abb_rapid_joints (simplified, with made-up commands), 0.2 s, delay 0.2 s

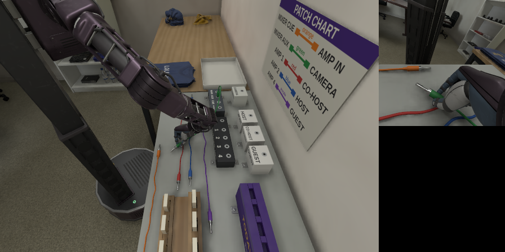R joints 11 65 -54 67 113 -73 -114, 207 -387 20, -32 -4 -95, -12 99 0, 3, tips 13 26 105, 13 48 106, 5 36 62, -8 34 55, -18 33 50. Torso joints 812. Base. Camera -52 -793 630, 43 54 -72, 75 -66 -4
MoveAbsJ [10.5,65.4,-53.9,67.1,112.8,-72.7,-113.5], v10, fine, tool0;
g_MoveTo 3.4;
Set_thumb [12.6,26.4,105.0];
Set_index [13.2,48.3,106.0];
Set_middle [5.2,36.5,61.7];
Set_ring [-8.1,34.1,54.7];
Set_little [-17.9,32.7,49.8];
Set_torso [812.2];
Set_base [0.0,0.0,0.0];

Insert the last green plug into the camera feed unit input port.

MoveAbsJ [6.6,77.9,-48.4,85.9,116.9,-59.2,-106.4], v400, fine, tool0;
g_MoveTo 0.0;
Set_thumb [13.8,37.2,100.7];
Set_index [14.3,39.6,102.3];
Set_middle [5.2,36.6,57.5];
Set_ring [-8.1,34.1,51.6];
Set_little [-17.0,33.7,46.8];
